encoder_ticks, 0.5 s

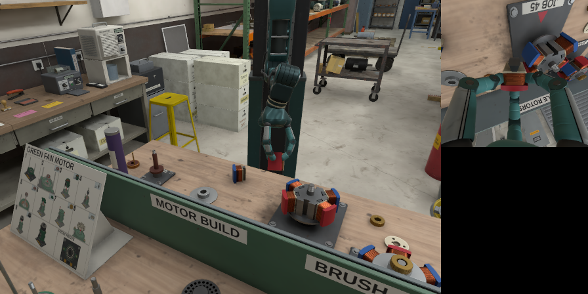R joints -7 -15 123 -16 -113 -25, 355 3 922, 53 6 -85, 73 49 48, 25, tips 0 -27 151, 23 13 151, -7 4 151. Torso joints 809. Base. Camera 1159 -12 1383, -87 -17 -47, -17 98 -3
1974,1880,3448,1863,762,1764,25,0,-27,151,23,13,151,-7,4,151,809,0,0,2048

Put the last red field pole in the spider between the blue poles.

1985,1878,3536,2223,756,2405,10,0,4,135,-13,-7,125,28,-17,117,809,0,0,2048
